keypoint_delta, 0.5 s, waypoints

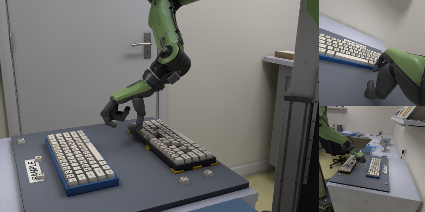R -94 301 824, -16 98 -10, -99 -16 -4, 14, tips 17 26 106, 17 68 108, 6 43 74, -10 41 66. Base. Camera 364, 0 28 96, 100 -1 0

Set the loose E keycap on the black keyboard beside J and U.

R392497510449493483452483522t499500500i501500501m500500500r500500500 B500500500
